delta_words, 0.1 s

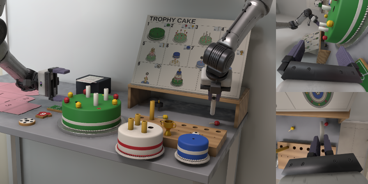R 270 330 1205, 11 83 55, 98 0 -20, 14. L -261 355 1349, 92 0 -39, 0 100 0, 94. Base. Camera 465, 1 26 96, 100 -4 0

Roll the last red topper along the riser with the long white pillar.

R right 15 down 2 away 27 tipnear 8 ccw 3 tipleft 2 close 5 L right 1 B500500500
